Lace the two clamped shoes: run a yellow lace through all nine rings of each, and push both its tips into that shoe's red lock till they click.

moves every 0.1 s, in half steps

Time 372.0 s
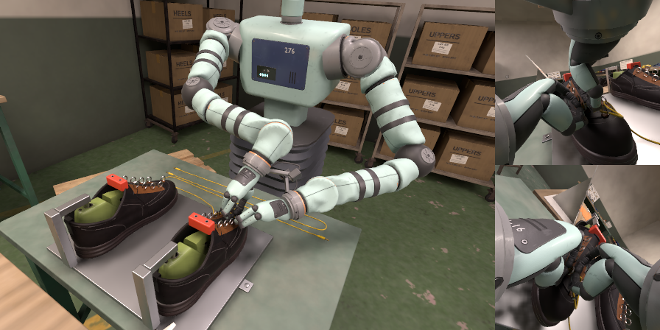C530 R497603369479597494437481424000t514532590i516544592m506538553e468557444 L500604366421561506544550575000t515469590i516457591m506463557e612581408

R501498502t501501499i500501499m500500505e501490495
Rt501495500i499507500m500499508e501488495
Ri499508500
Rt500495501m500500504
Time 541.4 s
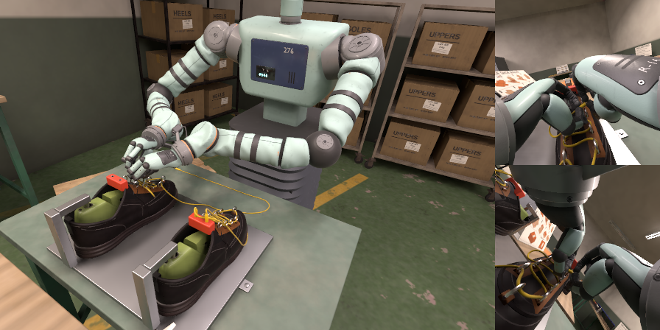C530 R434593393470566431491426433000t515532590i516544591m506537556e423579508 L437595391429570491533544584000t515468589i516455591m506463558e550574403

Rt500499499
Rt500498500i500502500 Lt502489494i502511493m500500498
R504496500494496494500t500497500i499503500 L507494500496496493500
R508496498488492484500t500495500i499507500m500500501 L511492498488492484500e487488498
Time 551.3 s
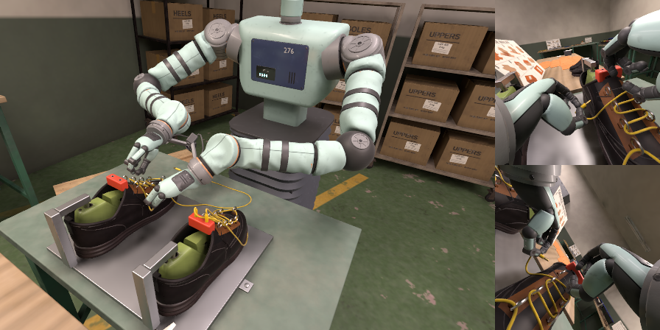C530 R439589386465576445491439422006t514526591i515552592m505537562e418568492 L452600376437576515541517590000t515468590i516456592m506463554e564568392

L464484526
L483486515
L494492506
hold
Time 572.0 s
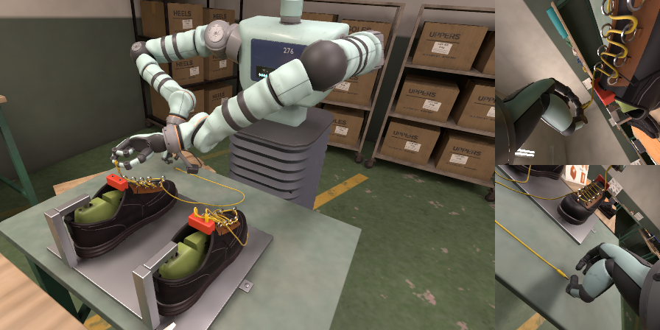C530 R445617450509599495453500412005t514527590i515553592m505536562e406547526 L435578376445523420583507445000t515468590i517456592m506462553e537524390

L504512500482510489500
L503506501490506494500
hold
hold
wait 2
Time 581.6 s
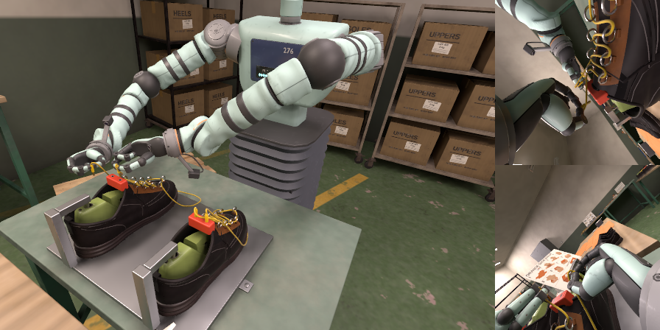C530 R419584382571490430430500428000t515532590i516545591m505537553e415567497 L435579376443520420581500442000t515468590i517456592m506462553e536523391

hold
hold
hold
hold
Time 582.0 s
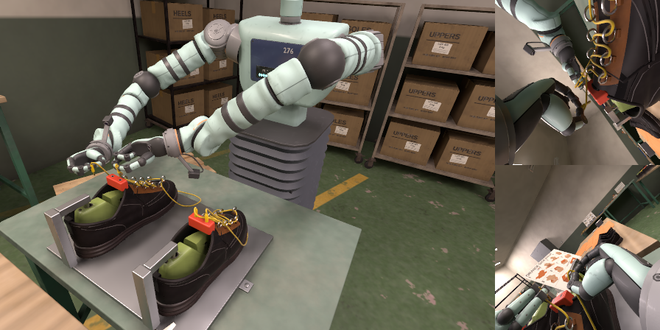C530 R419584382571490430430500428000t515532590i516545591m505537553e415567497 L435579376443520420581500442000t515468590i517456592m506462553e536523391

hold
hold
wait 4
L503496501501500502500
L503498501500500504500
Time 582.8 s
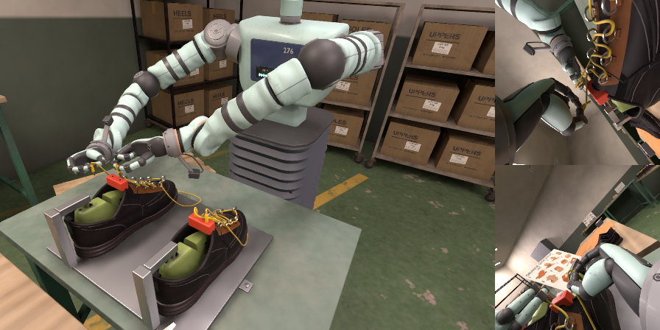C530 R419584382571490430430500428000t515532590i516545591m505537553e415567497 L434579376443520420581500442000t515468590i517456592m506462553e537523391

L504500500500500507500
L504502500499500510500
L503502501498500508500
L503504501
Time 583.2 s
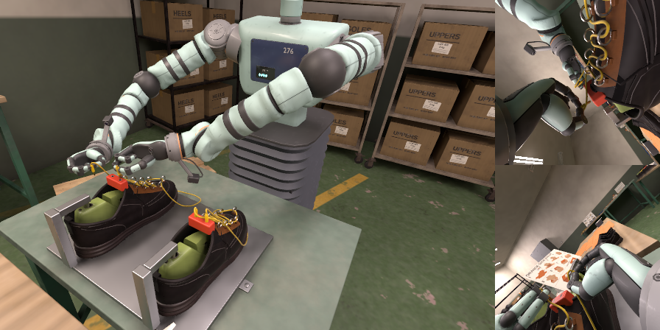C530 R419584382571490430430500429000t515532590i516545591m505537553e415567497 L435580376442516420581504442000t515468590i517456592m506462553e538527390

L503504501
L504504502
L504504502
hold
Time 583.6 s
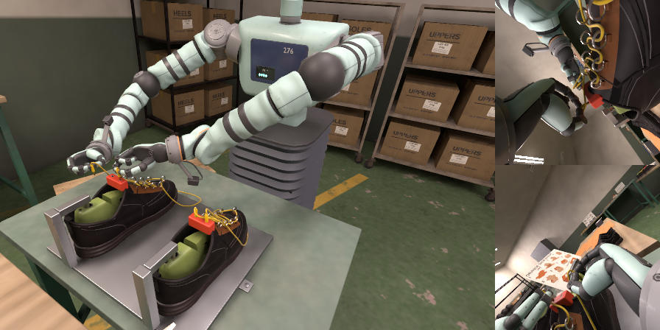C530 R419584383571490430430500429000t515532590i516544591m505537553e415567497 L435582376442516420581505442000t514468590i517456592m506462553e538529391

hold
hold
hold
hold
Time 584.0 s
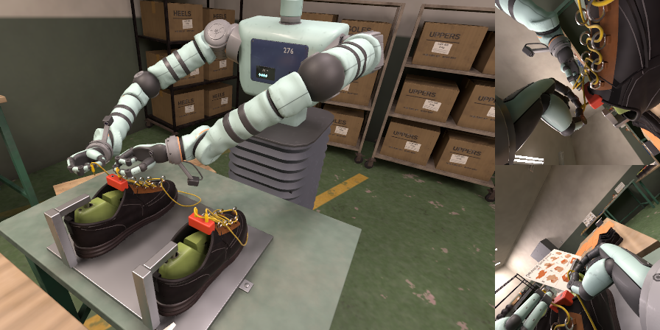C530 R419584382571490430430500429000t515532590i516544591m505537553e415567497 L435582376442516420581505442000t514468590i517456592m506462553e537529391

L503502501
L503506501t504482489i503517487
L503508501t505478484i504521481
L504508500t506477484i505521481
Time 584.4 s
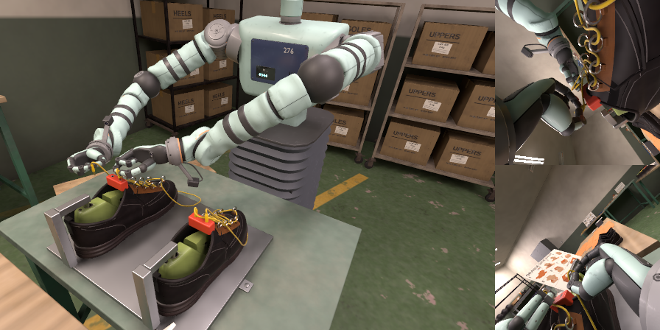C530 R419584383571490430430500429000t515532590i516544591m505537553e415567497 L435583376442516420581505442000t513468590i516456592m506462553e537530391

L504508500t506477483
L503510501
L503514501i506522480
L503514501
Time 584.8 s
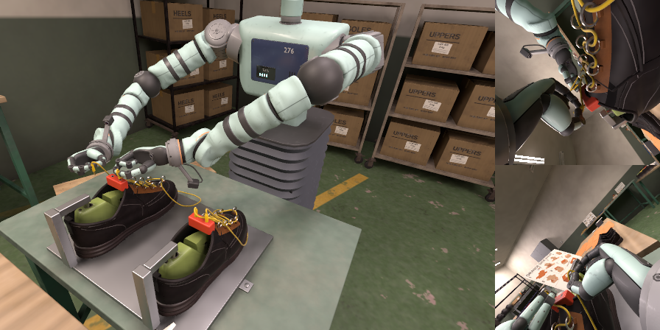C530 R419584383571490430430500429000t515532590i516544591m505537553e416567497 L435583376442515420581505442000t511467590i516456592m506462553e537531391

hold
L504512500
hold
hold
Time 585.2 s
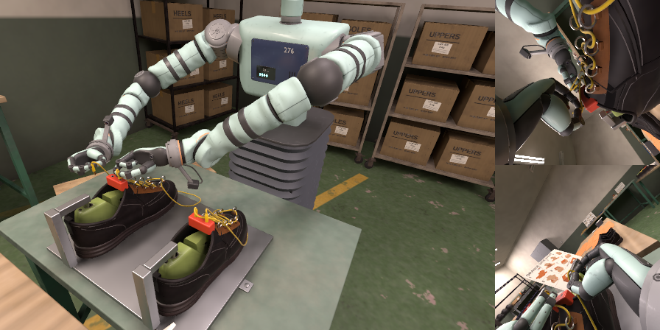C530 R419584383571490430430500429000t515532590i516544591m505537553e416567497 L434584376442515420581505442000t510467590i516456592m506462553e537532391

hold
L504502500t508478484i505521481
L504496500t507485491i504514489m500501502
L504492500t505498498i500500497m500501503e497490502
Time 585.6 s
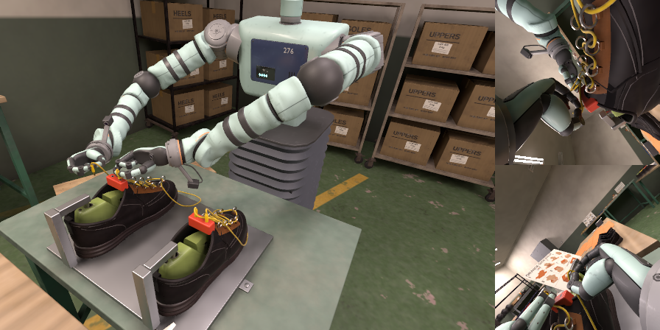C530 R419585382571490430430500428000t515532590i516544591m505537553e416567497 L435584376442516420581505442000t511467590i516456592m506463554e537531391

L504488500t504506501i499492500m500501508
L503480501t504507501i499491500m500500505
L503474501t502507501i499492500
L503482501t501503500i500497500m500500502
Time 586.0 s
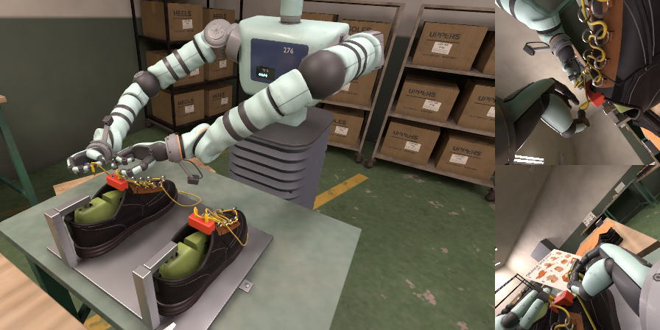C530 R419584382571490431430500428000t515532590i516544591m505537553e416567497 L435581376442516420581505442005t515473591i515447592m506463559e538528391

Lm500500503
L503496501t499499500i500501500
hold
hold
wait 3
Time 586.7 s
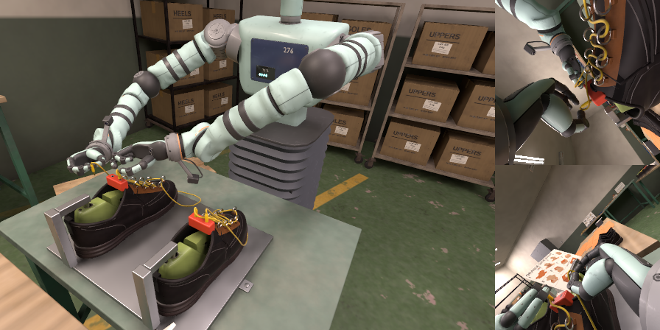C530 R419584382571490430430500428000t515532590i516544591m505537553e416567497 L435580376442516420581505442005t514473591i515447591m506463562e538527391

L502496499
L500496500t500498500i500503500
Lt500496500i500505500
L503498501
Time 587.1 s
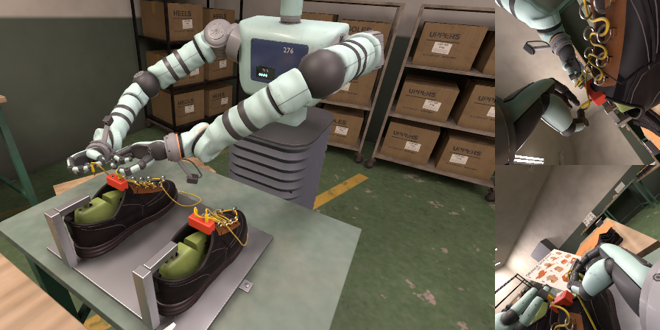C530 R419584382571490430430500429000t515532590i516544591m505537553e416567497 L434580375442516420581505442001t514471591i515451592m506463562e537528391

L503498501t500497500i500505500
Lt500497500i500505500
Lt500497500i500505500
Lt501496499i501505499
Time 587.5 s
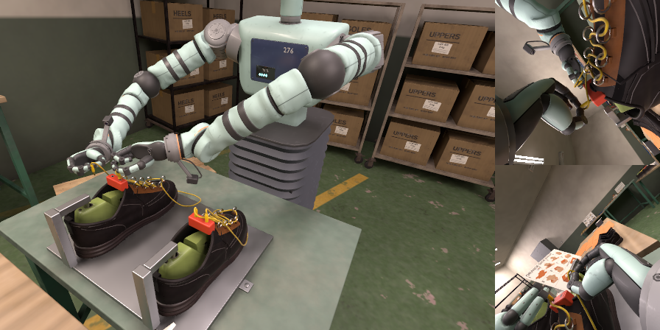C530 R419584382571490430430500428000t515532590i516544591m505537553e416567497 L434580375442516420581505442000t514468591i516455592m506463562e537528391

Lt500496500i501505499
Lt500500499i501505498
Lt501496497
Lt502490494i502509494m500500498
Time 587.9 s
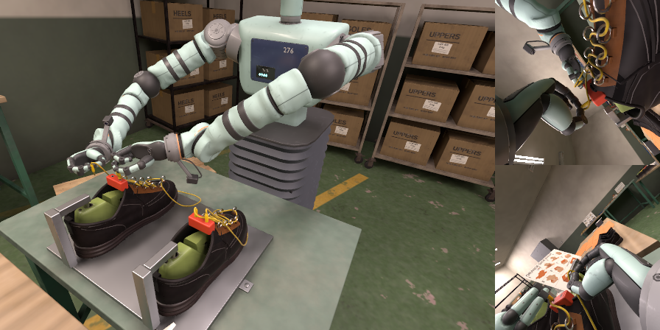C530 R419584382571490430430500429000t515532590i516544591m505537553e416567497 L434580375442516420581505442000t515468591i516457592m506463562e537528391

Lt502488493i502510493m500500497
Lt501487493i502510493
Lt502486492i503512492m500500497
Lt502484490i503513490
Lt503483489i504515488m500500497
Lt503481487i504517486
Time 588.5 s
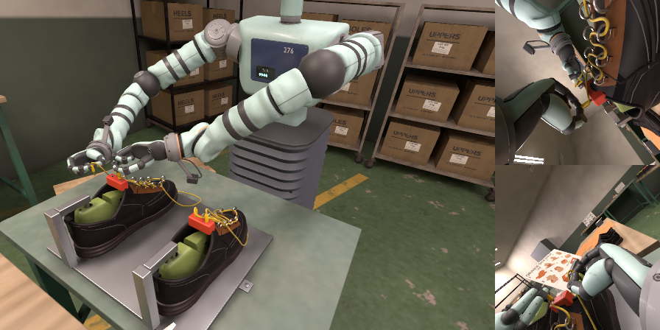C530 R419584382571490430430500428000t515532590i516544591m505537553e416567497 L434580375442516420581505442000t515467591i516458592m506463557e537528391

L504500502t504479485i505518484m500500497
L506504503
L506506503m500500498
L504510502m500499498
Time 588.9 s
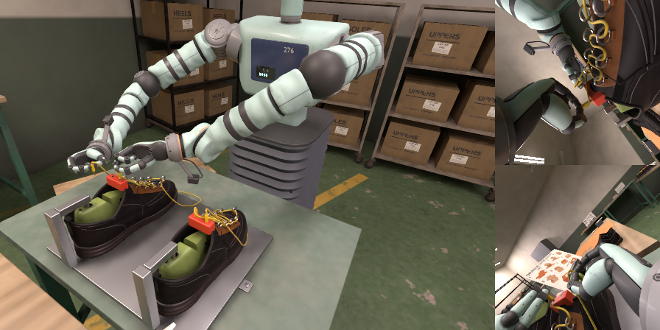C530 R419584383571490430430500429000t515532590i516544591m505537553e416567497 L435580376442516420581505442000t515466591i516458592m506463554e538528391

L503516501
L503520501
L503520501
L503520501t504480485
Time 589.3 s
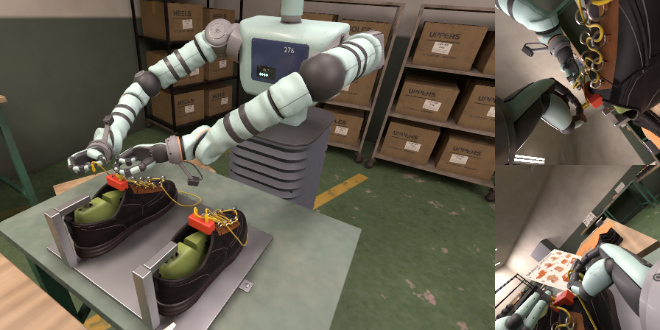C530 R419584383571490430430500429000t515532590i516544591m505537553e416567497 L435581376442515420581505442000t514466591i516457592m506462553e537530391

hold
hold
Li505519483
hold
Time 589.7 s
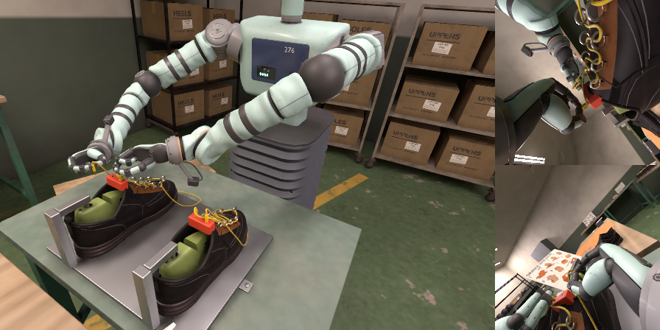C530 R419584383571490430430500429000t515532590i516544591m505537553e416567497 L435582376442515420581505442000t514466591i516457592m506462553e537530391

hold
hold
hold
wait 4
Rt500510494i502490493
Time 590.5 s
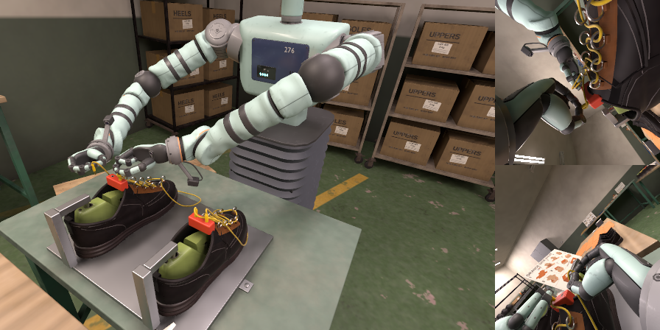C530 R419584383571490430430500429000t515532590i516544591m505537553e416567497 L435582376442515420581505442000t513466591i516457592m506462553e537530391

hold
hold
hold
L503506501t504481486i504517485
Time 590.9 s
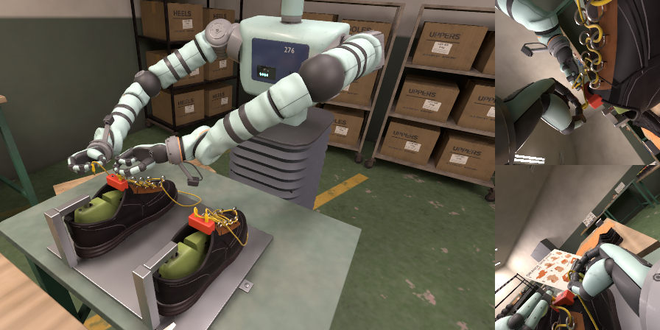C530 R419584383571490430430500429000t515532590i516545591m505537553e416567497 L435582376442515420581505442000t513466591i516457592m506462553e537530391

L503498501t503490493i502509492m500500502
L503494501t502502499i500496498m499501506
R505494501 L506492503t501508501i499490500m500503507e500490500
R517486502498500501500 L516488516t501509500i498490500m500501507
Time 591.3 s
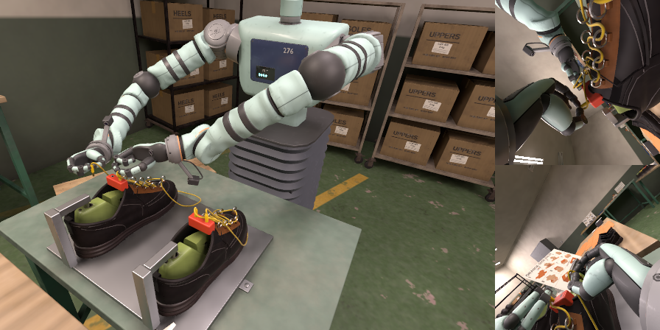C530 R419584382571490430430500429000t514532590i516545591m505537553e415567497 L435581376442516420581504442000t515470591i516451591m505464559e538528390

R528478500496500500500 L527484526499500503500
R537472497493500500500 L541474523t500502500i500498500
R540474493493500500500 L551468512
R534484492496500500500 L546470503i500501500e528472484
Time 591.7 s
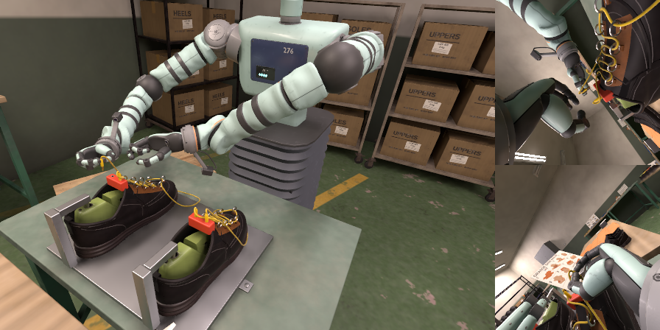C530 R427579381571486431430497429000t514532589i516545591m505537553e417570498 L444576380442516420581505442006t515474591i515447591m506464562e544524387

R531494489 L535478500
R524498490t502511494i502489493 L519488501
R520500491
R511500496
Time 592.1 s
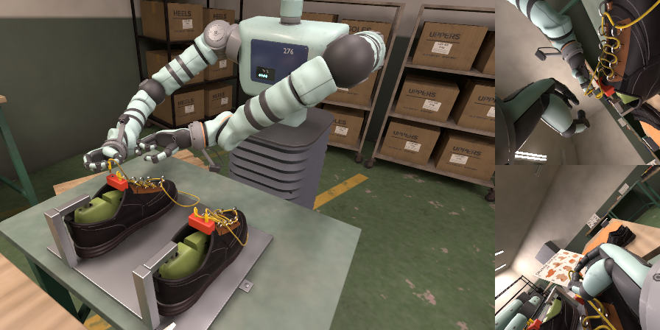C530 R431580379571486431430496429000t514532590i516545591m505537553e420573497 L447574380442516420581505442005t515474591i515447591m506464562e547520385

L503496501
hold
hold
L503498501
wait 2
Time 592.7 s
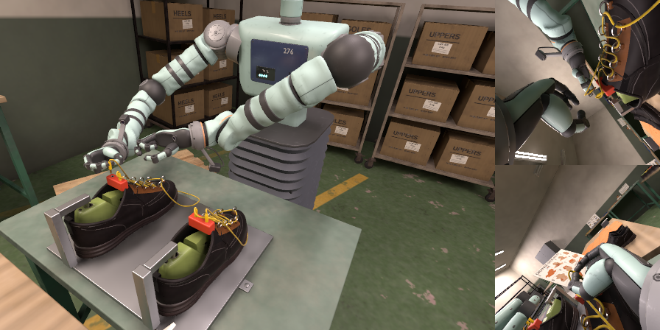C530 R431580379571486431430496429000t514532590i516545591m505537553e420573497 L447574380442516420581505442005t515474591i515447591m506464562e547520385

hold
hold
hold
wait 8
R504500500501500495500
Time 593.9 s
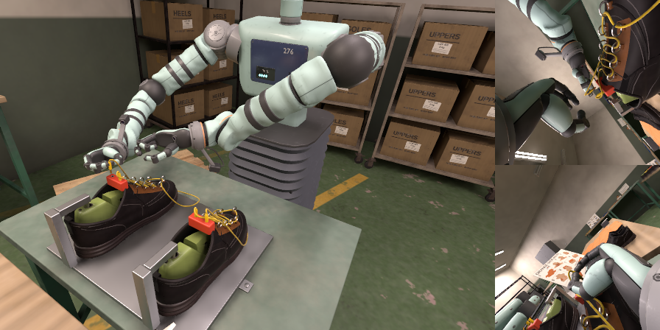C530 R431580379571486431430496429000t514532590i516545591m505537553e420573497 L447574380442516420581505442005t515474591i515447591m506464562e547520385

R505502501502500492500
R504502502502500492500
R503502501501500495500
R503504501
